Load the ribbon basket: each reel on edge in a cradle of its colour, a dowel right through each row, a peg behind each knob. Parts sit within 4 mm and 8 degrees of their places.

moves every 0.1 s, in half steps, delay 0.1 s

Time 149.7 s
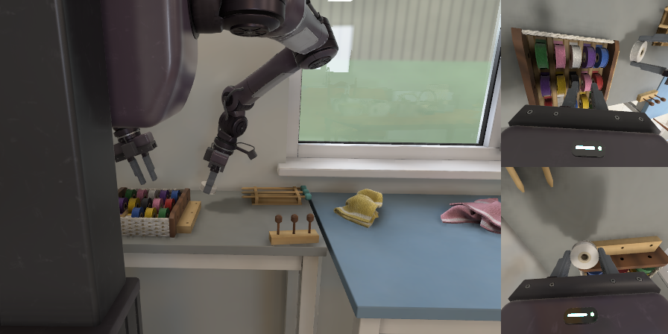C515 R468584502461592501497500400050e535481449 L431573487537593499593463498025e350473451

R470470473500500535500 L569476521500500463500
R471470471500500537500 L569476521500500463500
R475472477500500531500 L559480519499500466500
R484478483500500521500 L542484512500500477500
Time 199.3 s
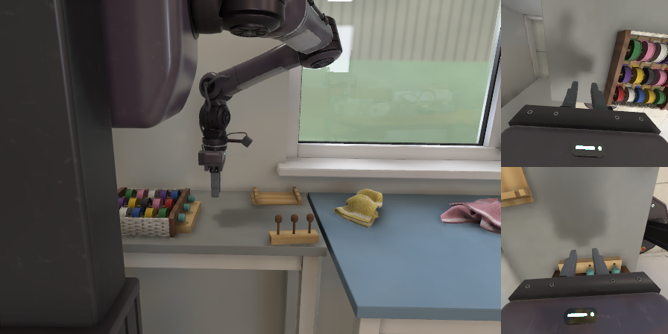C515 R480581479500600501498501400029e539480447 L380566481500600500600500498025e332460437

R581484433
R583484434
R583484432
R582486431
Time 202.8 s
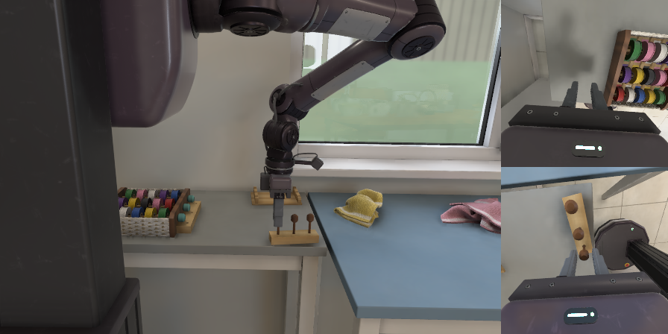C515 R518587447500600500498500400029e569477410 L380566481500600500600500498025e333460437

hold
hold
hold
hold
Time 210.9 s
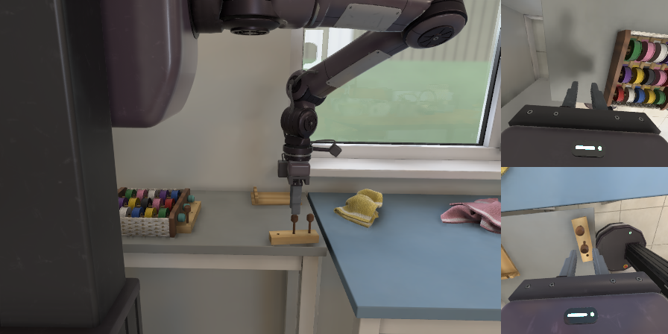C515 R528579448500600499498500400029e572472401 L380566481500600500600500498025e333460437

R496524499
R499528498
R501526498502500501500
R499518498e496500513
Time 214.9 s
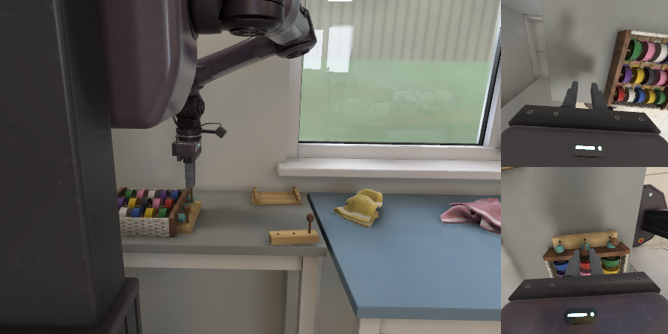C515 R460575479499600500498500400016e523476455 L380566481500600500600500498025e332460437

hold
hold
hold
R505498497
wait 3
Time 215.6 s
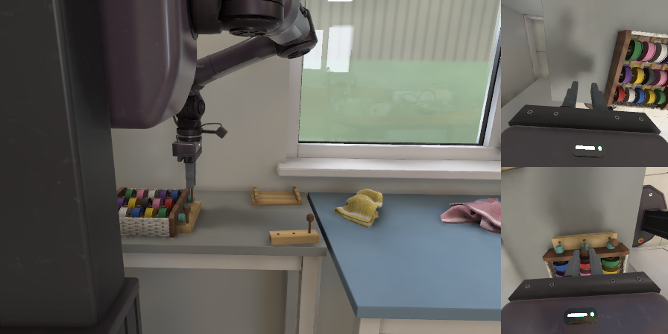C515 R460575479499600500498500400016e524476455 L380566481500600500600500498025e332460437

R502510499
R502520499
R501526498
R501528498
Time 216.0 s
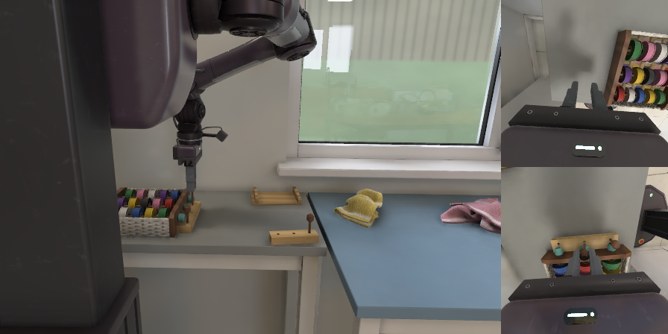C515 R460578479499600500498500400016e523477455 L380566481500600500600500498025e332460437

R501526496
R503520497
R502518499e491504502
R502518499
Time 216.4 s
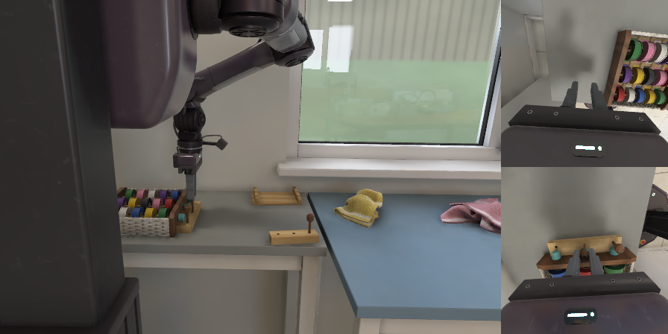C515 R460582479499600500498499400016e522480455 L380566481500600500600500498025e332460437

R502524499
R504528499
R507526498500500500500
hold
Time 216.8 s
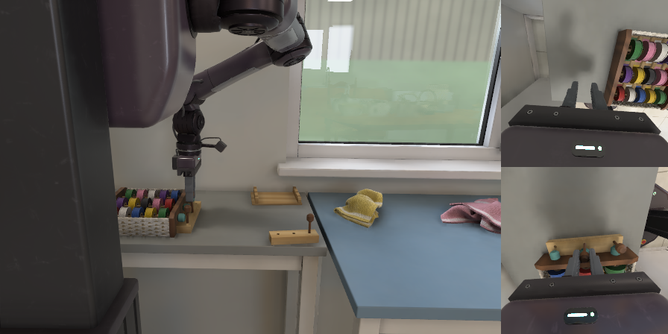C515 R459584479499600500498500400017e521481455 L380566481500600500600500498025e333460437

hold
hold
R509494496
R509474498
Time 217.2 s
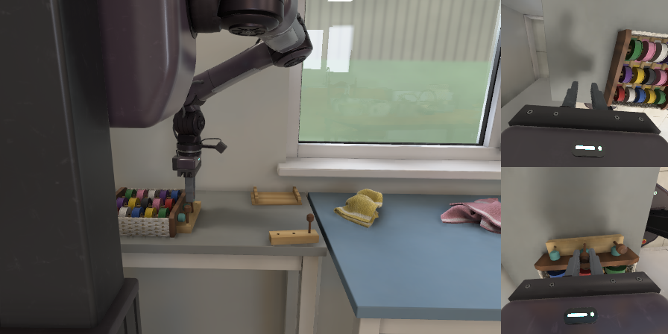C515 R460585479499600500498500400016e521481455 L380566481500600500600500498025e333460437

R502460501
R501460496
R500472494
R501488496
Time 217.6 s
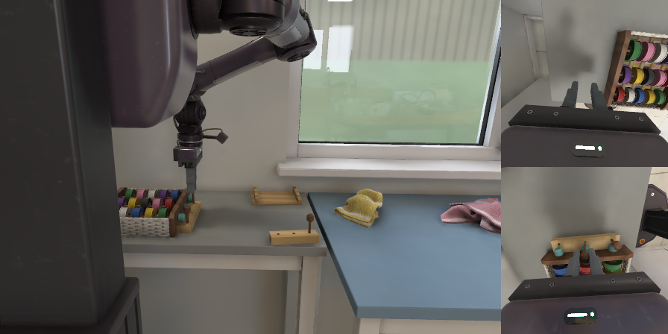C515 R460577479499600500498500400016e523478455 L380566481500600500600500498025e332460437

hold
hold
hold
R501498496
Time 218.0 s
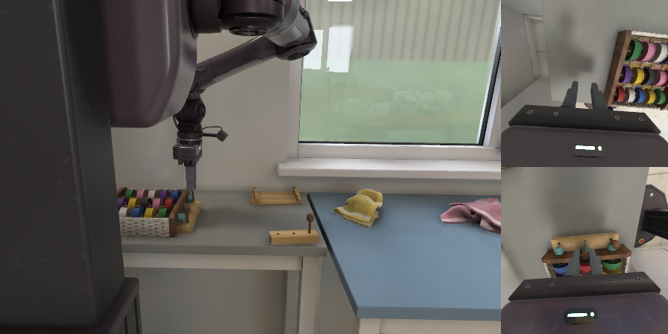C515 R460577479499600500498500400016e524477455 L380566481500600500600500498025e332460437

R501500496
R498510499503500505500
R498520499504500509500
R501526498502500507500
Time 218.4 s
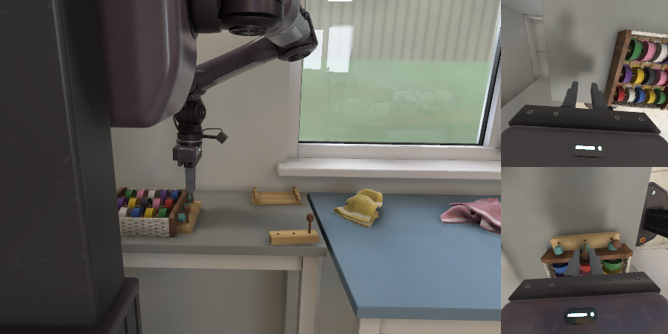C515 R460578479497600501498501400016e524478454 L380566481500600500600500498025e332460437

R502528499
R501526498
R501522498
R501518498
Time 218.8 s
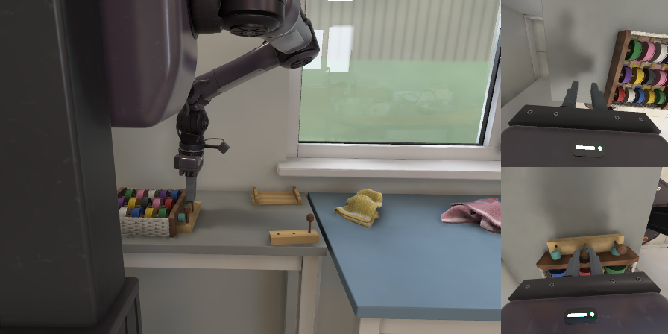C515 R460584479495600501498501400016e525481454 L380566481500600500600500498025e332460437

R502516499
R502512499
R502506499
R502502499
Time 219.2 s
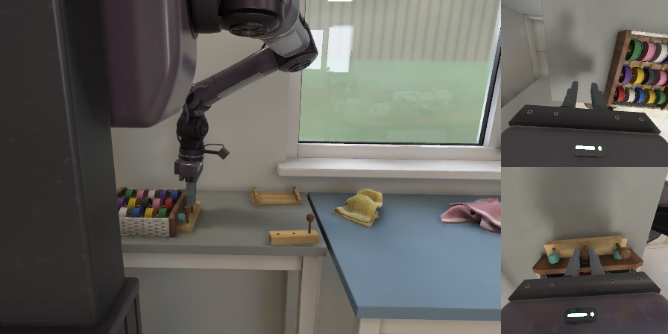C515 R460588479495600501498501400016e524483454 L380566481500600500600500498025e332460437

hold
hold
R502500499500500500513
hold
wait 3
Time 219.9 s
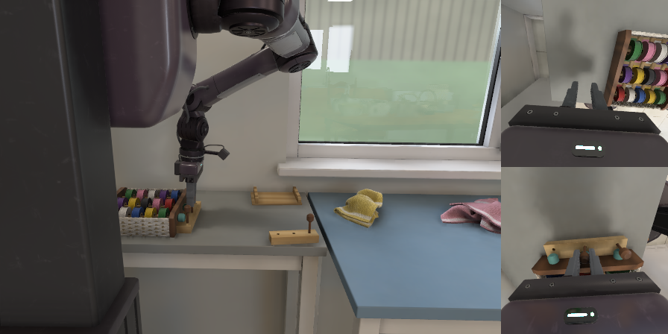C515 R460588479495600501498501400021e524484454 L380566481500600500600500498025e332460437

hold
R505484495e504486501
R517460490e517472499
R542452483
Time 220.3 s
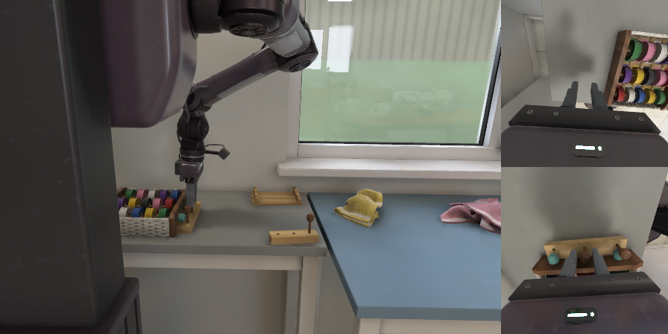C515 R460587479495600501498501400029e524482454 L380566481500600500600500498025e332460437

R570464472
R587478464499500498500
R593486464
R593492464
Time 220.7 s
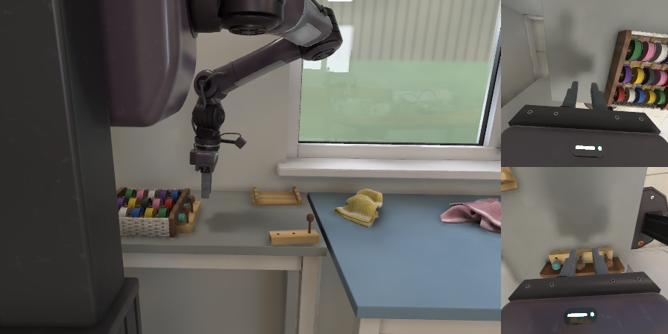C515 R474579474495600501498501400029e538477448 L380566481500600500600500498025e332460437

R593492464499500498500e569482447
R593490464e562482443
R593492464e563488432
R593494464501500498500e558492427
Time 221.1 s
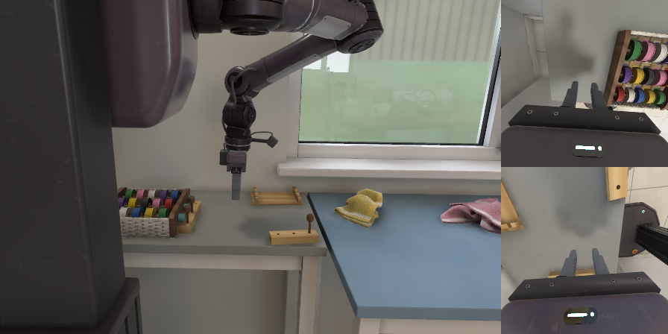C515 R494577466497600501498501400029e554473435 L380566481500600500600500498025e332460437

R591492463e550490425
R591490463499500498500
R591492463
R591494463499500498500
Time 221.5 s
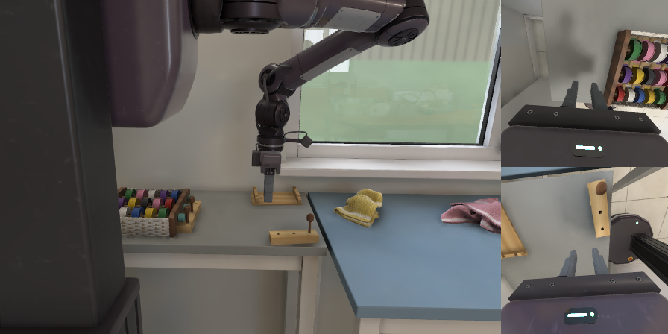C515 R515575458498600501498501400029e567471416 L380566481500600500600500498025e333460437

R593498466499500496500
R579504470
R556514478
R530518488
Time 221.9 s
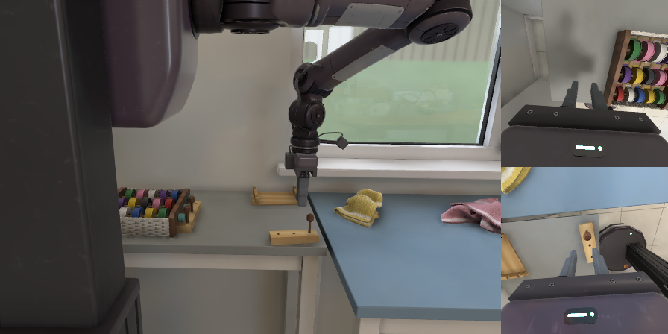C515 R534575450499600500498500400029e573471397 L380565481500600500600500498025e333460437

R510516494
R501510498
hold
hold
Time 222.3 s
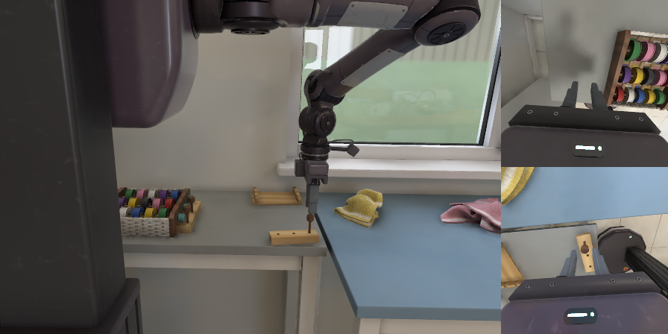C515 R539579449500600500498500400029e573472395 L380566481500600500600500498025e333460437

hold
hold
hold
R496500499
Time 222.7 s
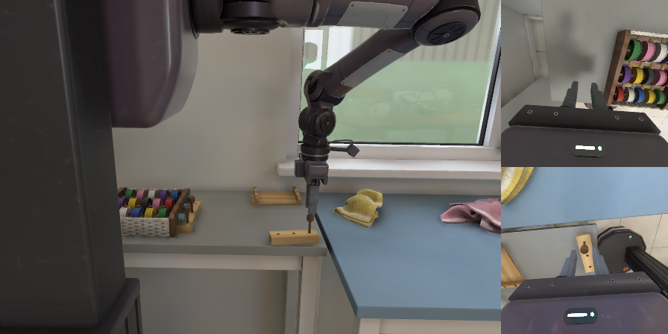C515 R539579449500600500498500400029e573472395 L380566481500600500600500498025e333460437

hold
R497498497
hold
hold
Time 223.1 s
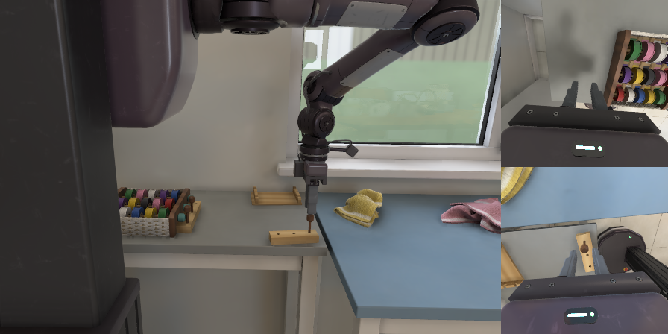C515 R538579449500600500498500400029e573472395 L380566481500600500600500498025e333460437

R499512498
R498524499
R498528499
R498526499
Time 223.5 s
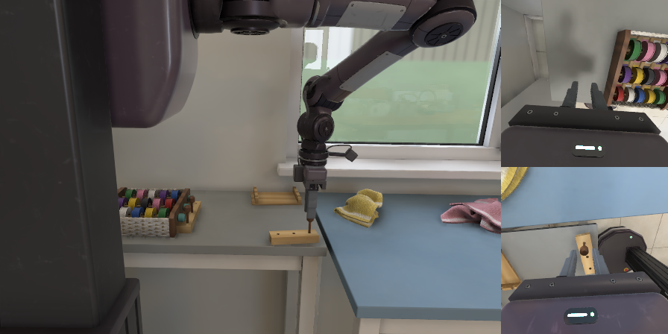C515 R538583449500600500498500400029e573472397 L380566481500600500600500498025e333460437

R499518498
R499508498
R499504496
R499500498
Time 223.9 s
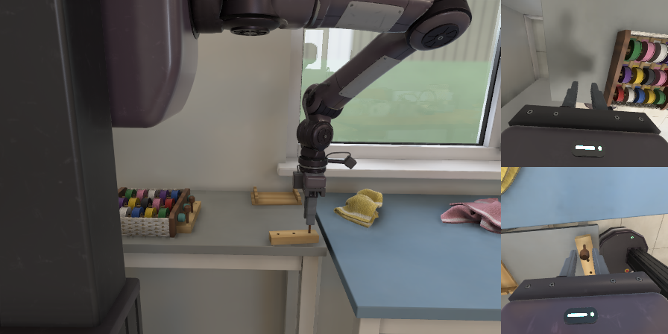C515 R538586449500600500498500400029e572473399 L380566481500600500600500498025e333460437

hold
hold
R499498498500500500471
hold
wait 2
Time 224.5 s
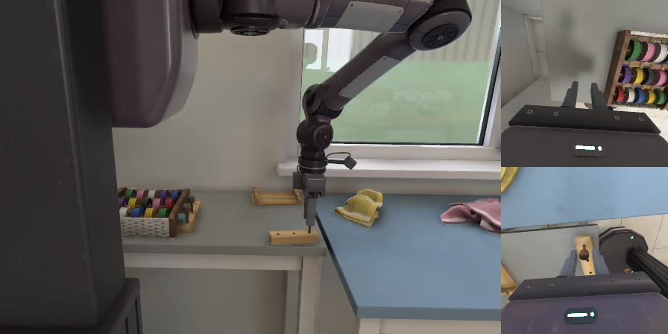C515 R538587449500600500498500400029e572473399 L380566481500600500600500498025e333460437

hold
hold
R500496500
R499480498
R496460499
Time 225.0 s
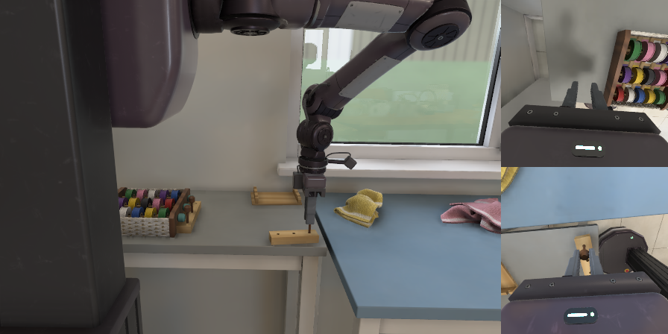C515 R538586449500600500498500400016e572473399 L380566481500600500600500498025e333460437

R481446509
R461442520
R436458536
R418480548
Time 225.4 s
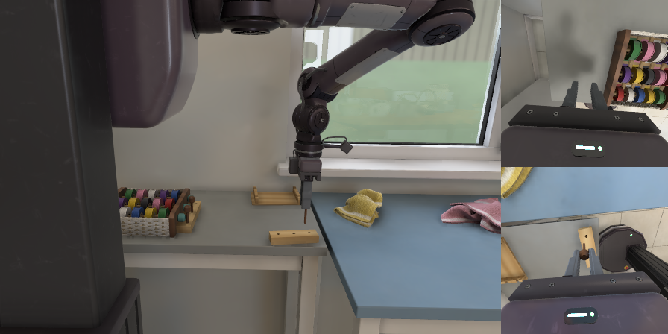C515 R534576451500600500498500400016e573472399 L380565481500600500600500498025e333460437

R411492552
R411494552
R411494550
R411492550e442496590
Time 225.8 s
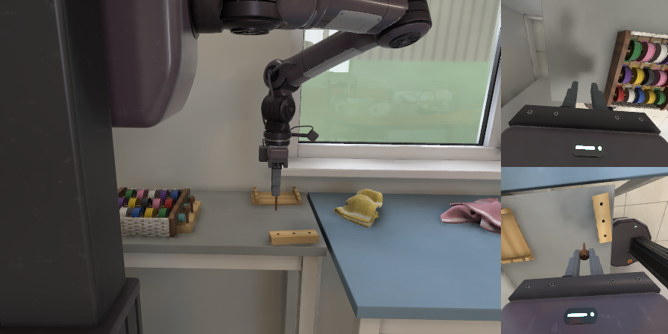C515 R515573463500600499498499400016e565472419 L380566481500600500600500498025e333460437

R411492550501500502500
R413494552
R413496550
R413494550
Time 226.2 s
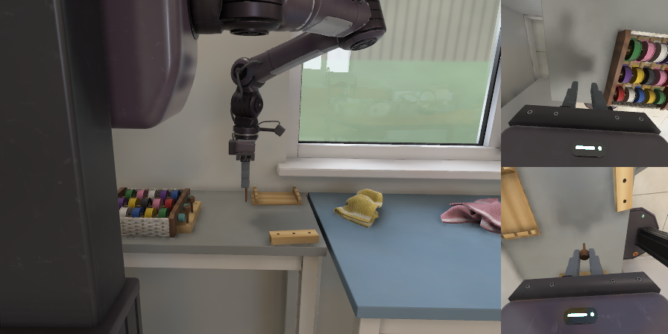C515 R495572475499600500498500400016e552472437 L380566481500600500600500498025e332460437

R413494550
R411494550
R413496550e408502545
R418498550e406502538
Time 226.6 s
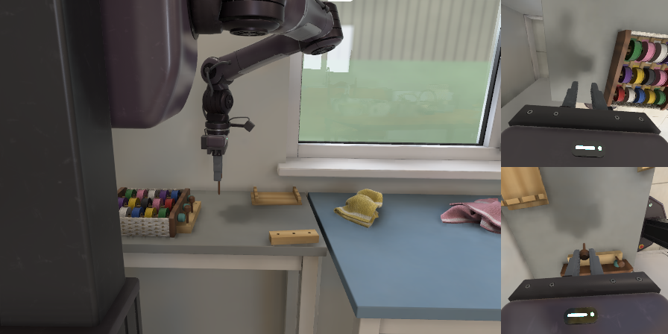C515 R476571487499600500498500400016e534474450 L380566481500600500600500498025e332460437

R435506538e422508526
R456514523
R480516511
R498512501
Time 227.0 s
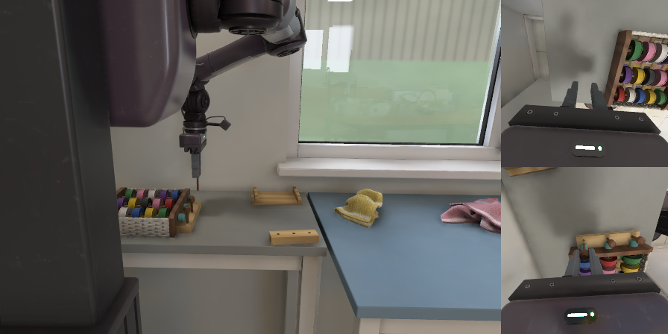C515 R461573496499600500498500400016e517475457 L380566481500600500600500498025e332460437

R504506499
hold
hold
hold
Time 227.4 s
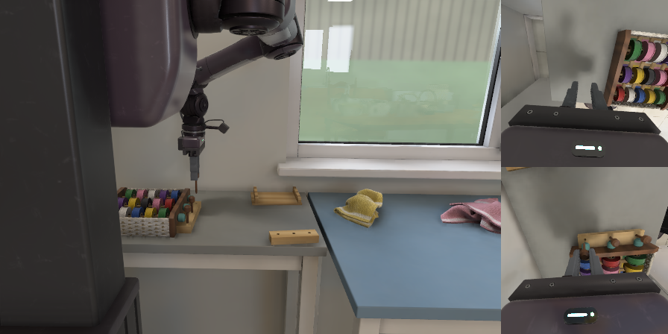C515 R460575497499600500498500400016e516477457 L380566481500600500600500498025e332460437

hold
R503498497
R505498495
hold
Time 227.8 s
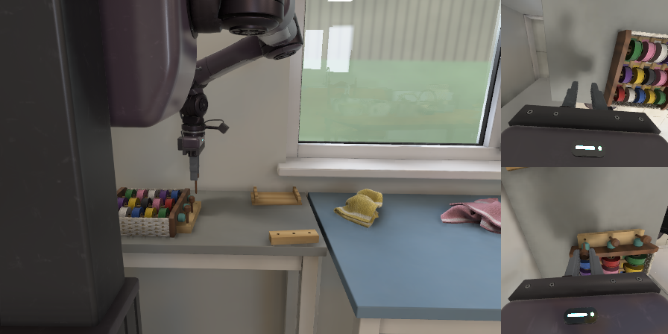C515 R460575497499600500498500400016e516477457 L380566481500600500600500498025e332460437

hold
hold
R501510498499500498500
R499520496
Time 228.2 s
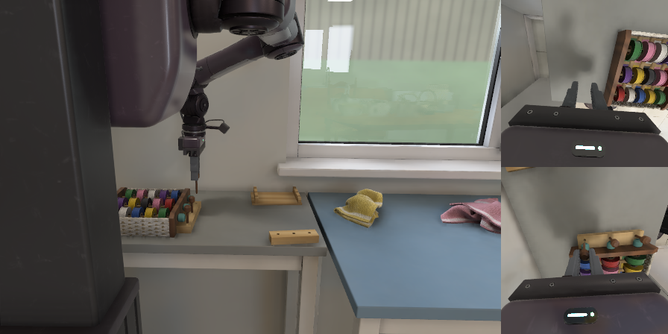C515 R461575497499600500498500400016e517476457 L380566481500600500600500498025e332460437

R499526496499500498500
R503528497
R503526497
R501522498
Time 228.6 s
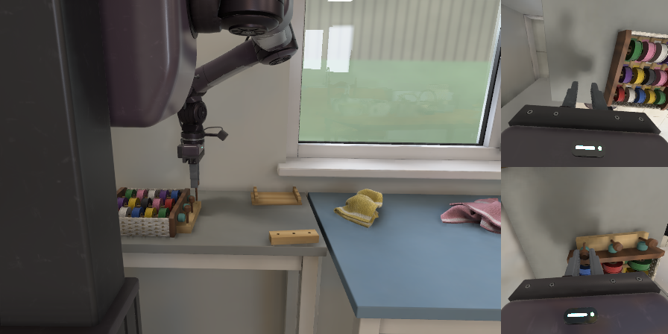C515 R460581497501600499498499400016e514480457 L380566481500600500600500498025e332460437

R501518498
R503520497
R503526497
R505528497
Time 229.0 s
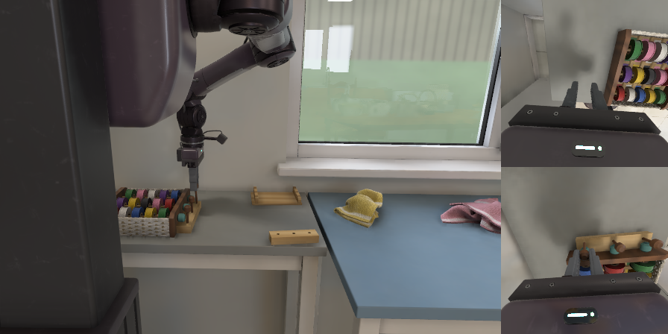C515 R460583497501600499498499400017e512481457 L380565481500600500600500498025e333460437

R509526496
hold
hold
hold
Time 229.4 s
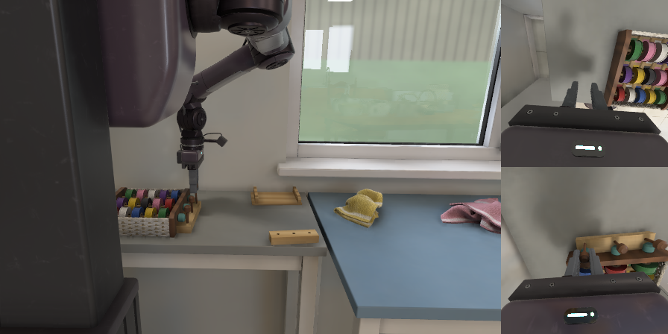C515 R459584497500600499498499400016e512482457 L380566481500600500600500498025e333460437

R507494496
R507474496
R502458499
R501458496
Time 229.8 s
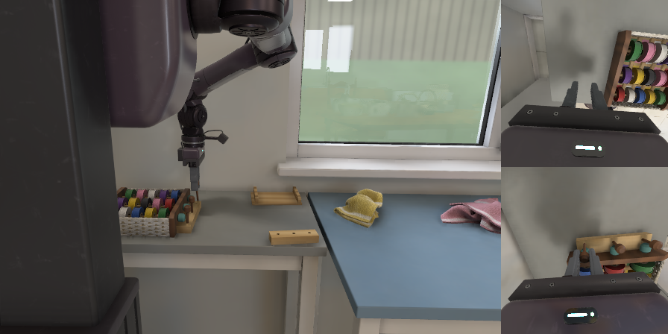C515 R460581497501600499498499400016e513481457 L380566481500600500600500498025e333460437

R500474494
R501488496
hold
hold
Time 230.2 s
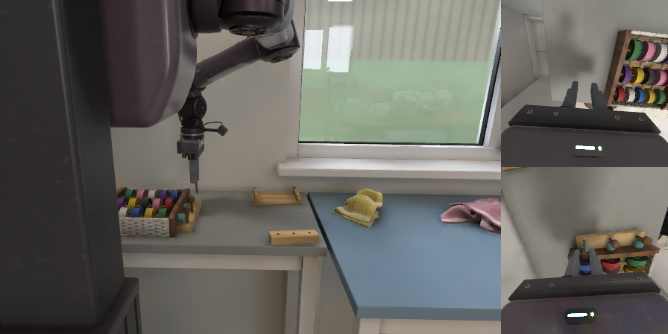C515 R460577496501600499498499400016e515478457 L380566481500600500600500498025e332460437

hold
hold
R501510498502500507500
R498522499505500512500
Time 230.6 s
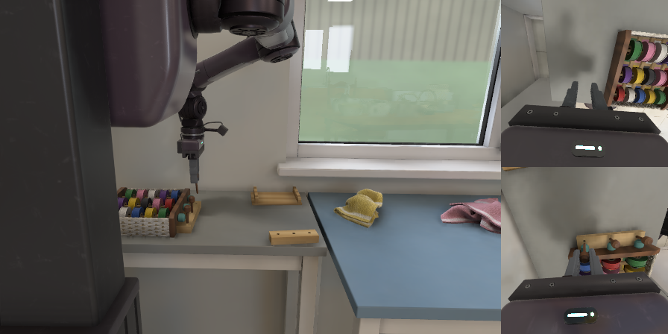C515 R460577497500600499498499400016e515478457 L380566481500600500600500498025e332460437

R501524498e507510498
R501522498
R501516498
R501512498
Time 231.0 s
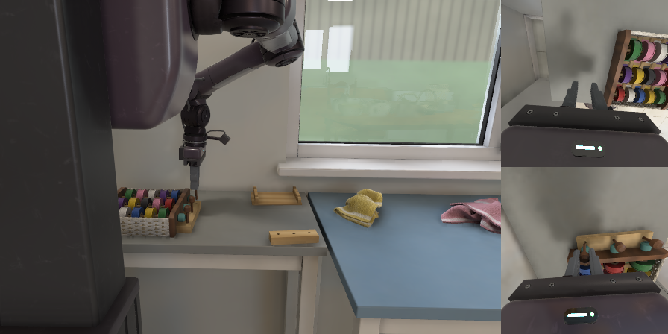C515 R460582497496600501498501400016e517480456 L380566481500600500600500498025e332460437

hold
hold
R503498497
hold
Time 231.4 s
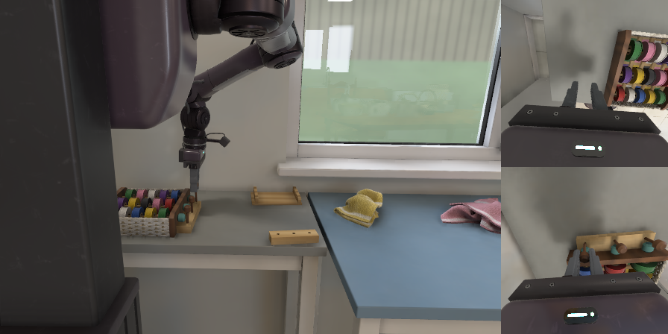C515 R460583497496600501498501400016e516481456 L380566481500600500600500498025e332460437

hold
R501500496
R501502496
R501504496
R501506496
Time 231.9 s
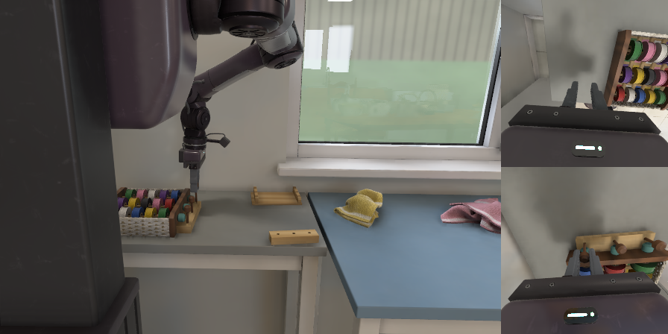C515 R460584497496600501498501400016e516482456 L380566481500600500600500498025e332460437

R501508496
R502508499
R502506499
hold
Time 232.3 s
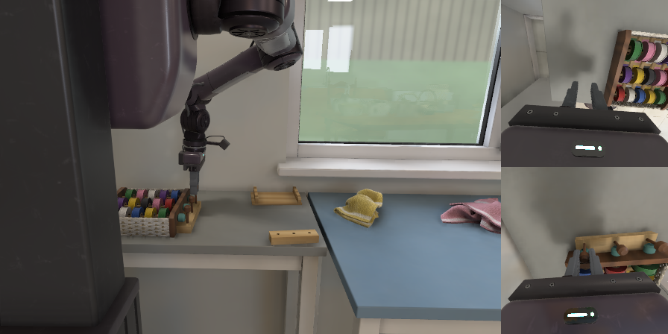C515 R460586497496600501498501400016e516483456 L380566481500600500600500498025e332460437

hold
hold
R503502497
R503508497
R502510499
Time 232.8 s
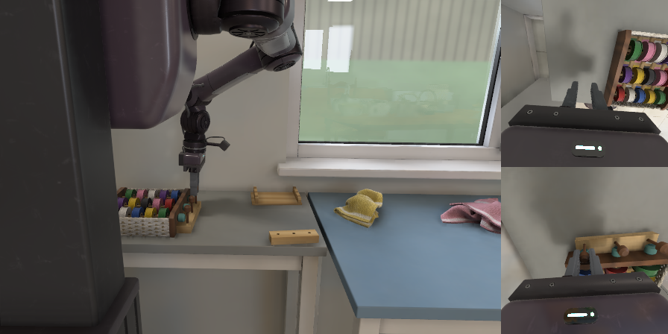C515 R460586496496600501498501400016e516483456 L380566481500600500600500498025e332460437

R502506499
hold
R502500499501500502500
hold
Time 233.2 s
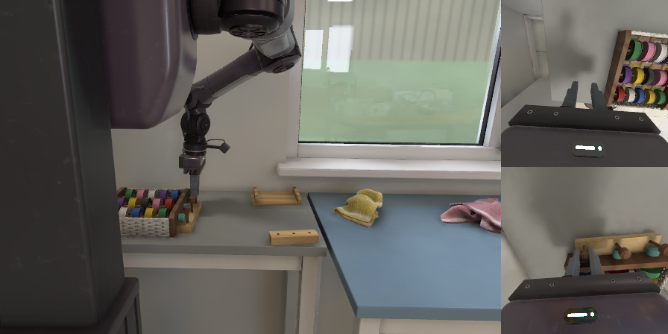C515 R460588497496600501498501400016e515484456 L380566481500600500600500498025e332460437

R501498496500500500500
R501498496
R501498498500500500534
hold
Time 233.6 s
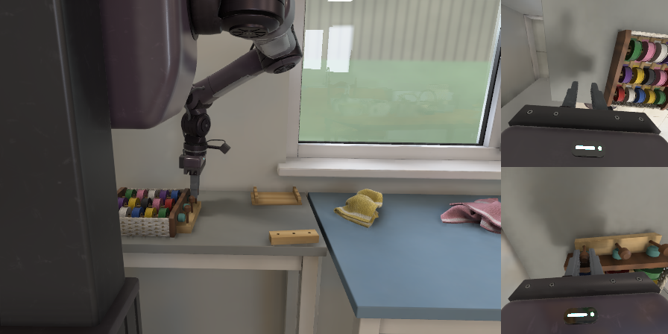C515 R460588496495600501498501400016e516484456 L380566481500600500600500498025e332460437

hold
hold
hold
hold
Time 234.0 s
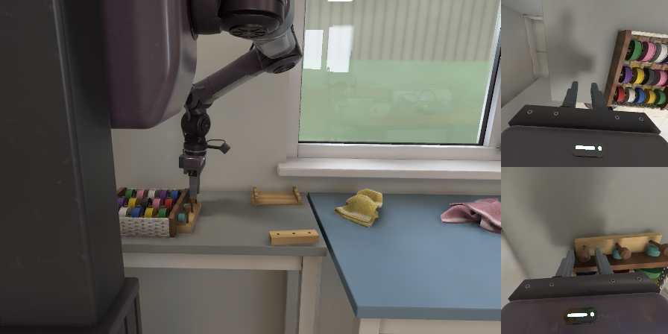C515 R460588497495600501498501400046e516484456 L380566481500600500600500498025e332460437

R503494497
R505470497
R509444498
R521428498
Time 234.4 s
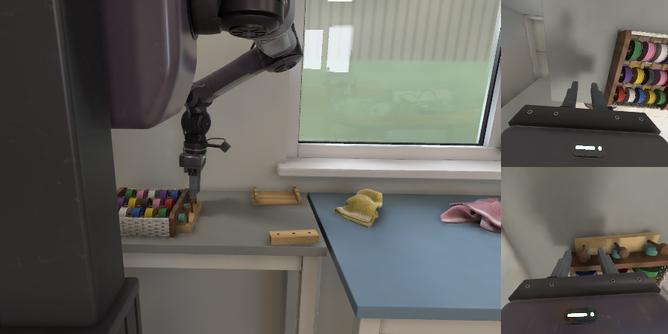C515 R460585496495600501498501400050e517483456 L380566481500600500600500498025e332460437

R534422497
R551426498e547458486
R561434496e551460481
R552452498500500500500e540470484 Le508496508
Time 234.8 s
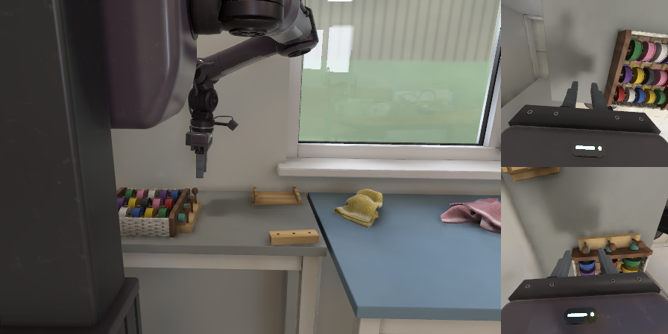C515 R467569496495600502498501400050e526474454 L380566481500600500600500498025e332460437

R534470499
R516486496
hold
R501498498
